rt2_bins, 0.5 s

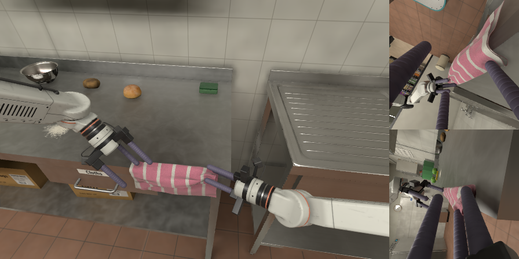R 530 14 903, 45 88 -17, 75 -48 -46, 36. L 498 246 920, -14 -64 -76, 79 39 -47, 99. Camera 136 12 1418, 75 11 -65, 14 -99 0

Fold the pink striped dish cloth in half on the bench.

0 123 130 132 133 137 139 140 128 128 128 128 128 128 36
